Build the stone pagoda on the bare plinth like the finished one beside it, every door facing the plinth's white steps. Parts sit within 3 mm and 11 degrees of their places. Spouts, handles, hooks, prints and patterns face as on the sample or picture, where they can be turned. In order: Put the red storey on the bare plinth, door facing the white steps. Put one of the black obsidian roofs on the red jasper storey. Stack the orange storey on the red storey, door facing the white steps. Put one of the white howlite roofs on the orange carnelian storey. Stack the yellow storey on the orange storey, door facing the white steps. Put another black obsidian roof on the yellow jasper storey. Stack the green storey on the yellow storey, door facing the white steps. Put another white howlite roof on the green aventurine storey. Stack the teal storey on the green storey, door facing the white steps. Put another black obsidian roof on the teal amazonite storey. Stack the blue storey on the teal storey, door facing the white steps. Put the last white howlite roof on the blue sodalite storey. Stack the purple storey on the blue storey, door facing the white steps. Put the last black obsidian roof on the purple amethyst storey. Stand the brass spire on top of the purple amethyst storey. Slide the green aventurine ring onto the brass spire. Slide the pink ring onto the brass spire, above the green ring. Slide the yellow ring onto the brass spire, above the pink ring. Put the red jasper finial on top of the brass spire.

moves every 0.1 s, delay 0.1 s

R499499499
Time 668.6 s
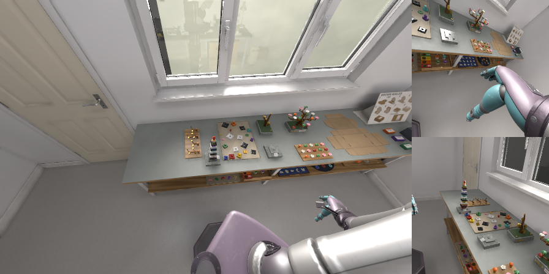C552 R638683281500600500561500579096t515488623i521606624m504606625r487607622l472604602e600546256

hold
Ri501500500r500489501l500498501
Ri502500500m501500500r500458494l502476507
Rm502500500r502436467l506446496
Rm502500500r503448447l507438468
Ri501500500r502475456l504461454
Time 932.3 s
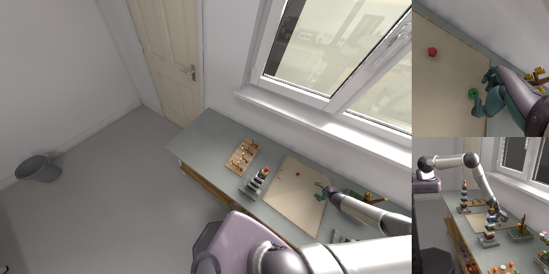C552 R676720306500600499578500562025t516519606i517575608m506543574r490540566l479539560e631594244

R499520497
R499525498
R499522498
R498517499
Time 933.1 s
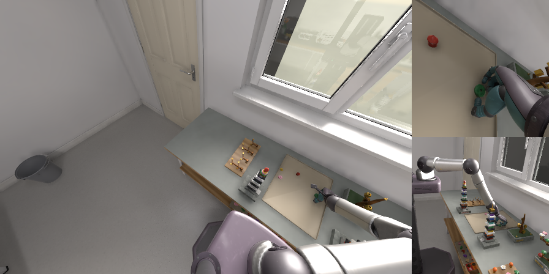C552 R676729305500600500578500562025t516519606i517574607m506543574r490540566l479539560e632604243

Ri499500501
hold
Ri499501501
hold
R498500499t501501500
Rt501504500i500496501
hold
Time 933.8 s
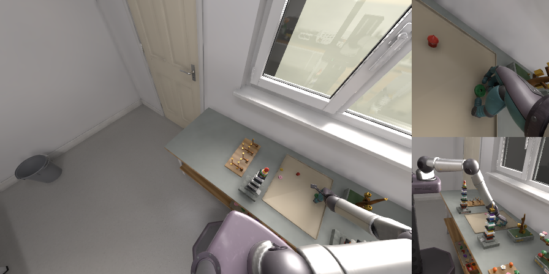C552 R676729305500600500578500562025t516519606i516574607m506543574r490540566l479539560e633604242

hold
Rt500502500i501495500
Ri501495500
Rt500503500i501495500
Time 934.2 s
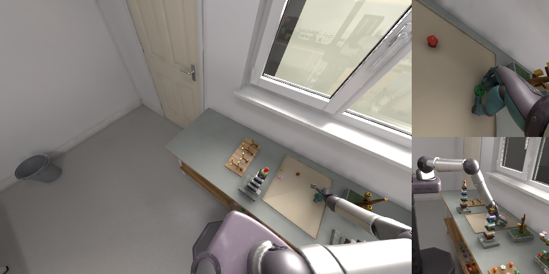C552 R676729305500600500578500562018t517523606i517570607m506543574r490540566l479539560e632604243

Rt500503500i500495500
Rt500501500i499500500
Ri500498499r500500499l500500499
Rt500503499i501496499m500500497r500500497l501500497
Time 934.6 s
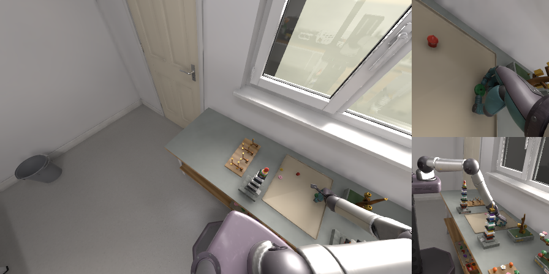C552 R676729305500600500578500562016t517525606i517568607m506543574r490540566l479539560e632604243

R499497500
R499493500t501504499i501495499m500500497r500500497
R499484500m500500497r500500497l501500497
R499474500t500504499i500494499m500500497r500500497
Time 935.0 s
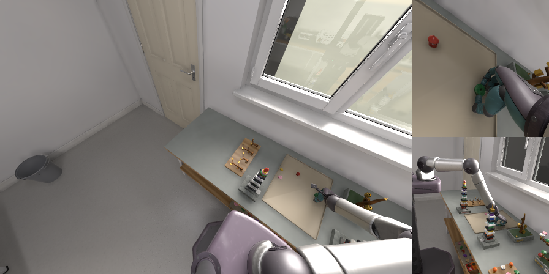C552 R675728305500600500578500562015t517525606i518567607m506544571r490540563l479539557e632603243

R500470499m500500497r500500497
R499473499i501494498m500500497r500500497l500500498
R499481499
Rm500500497r500501497l500500498
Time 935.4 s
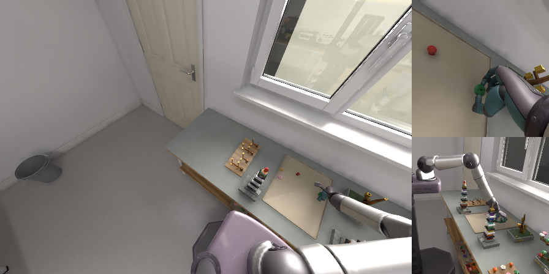C552 R676720305500600500578500562015t517526607i517567608m506544567r491540559l479539554e631595243

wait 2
Rm500501498r499501499l500501499
hold
R500498500
R500493499r500501499l500501499
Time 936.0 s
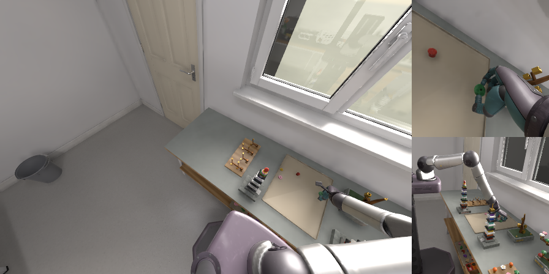C552 R675718305500600500578500562015t517526607i518567608m506545563r490541557l479540552e631593244

R500486497
R499474490
R500462482
R501449471
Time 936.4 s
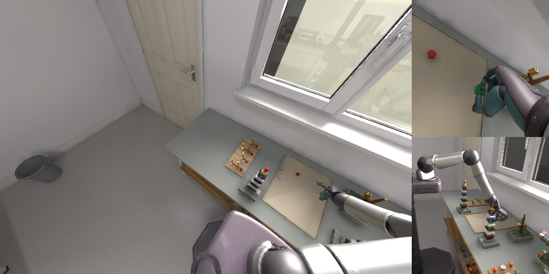C552 R676715304500600500578500562015t517526607i518567608m506545563r490542556l478541551e630589243

R501440463
R501436455500500499500
R500435452
R500435449500500499500
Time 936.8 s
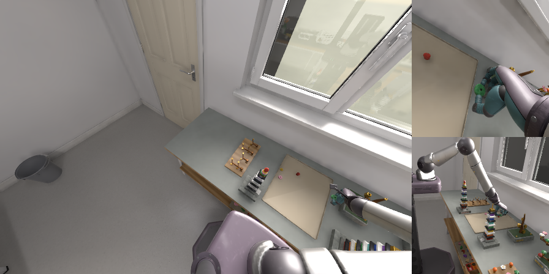C552 R676697294501600500578500562015t517526607i518567608m506545563r490542556l478541551e624573235

R501435449500500499500
R501435448500500499500
R501436448500500499500
R500436448
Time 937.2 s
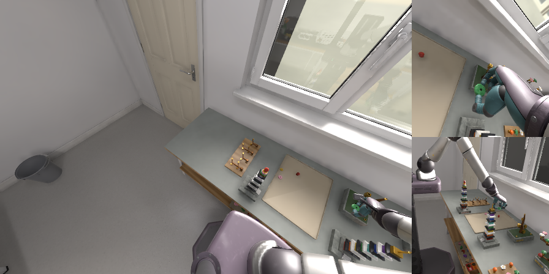C552 R677674276502600500579498562015t517526607i518567608m506545563r490542556l478541551e610552222

R500438448500500499500
R500443449e457468484
R501449450500500499500
R501460453
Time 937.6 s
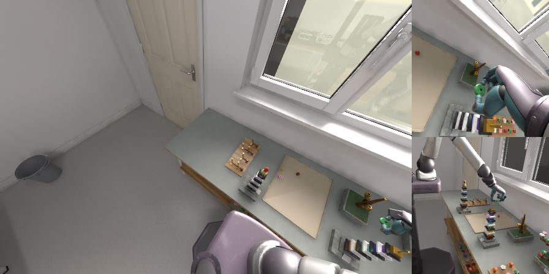C552 R677655259504600500579497562015t517526607i518567608m506545563r490542556l478541551e596541215

R501470457
R501485463
R501497470
R500505479
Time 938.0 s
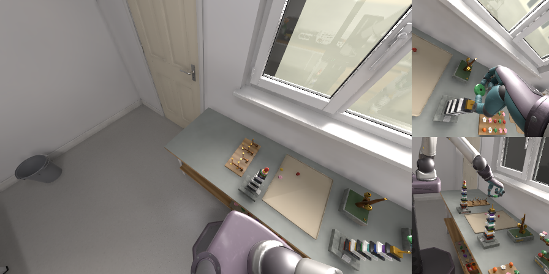C552 R678646247504600500579497562015t517526607i518567608m506545563r490542556l478541551e590538212

R500507488
R499505494
hold
hold
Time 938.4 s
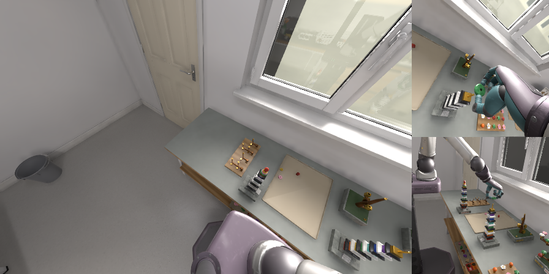C552 R678647242504600500579497562015t517526607i518567608m506545563r490542556l478541551e590540209

hold
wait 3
R499504499
R499508498
R498515497
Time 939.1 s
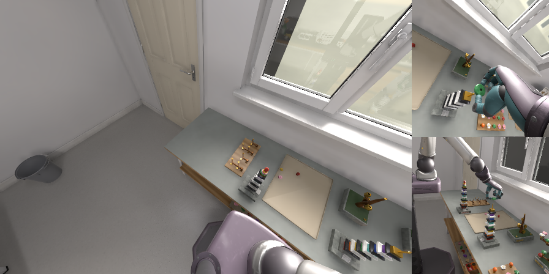C552 R678649241504600500579497562015t517526607i518567608m506545563r490542556l478541551e591540208

R498518497
R498518498
R499514499
R499509500
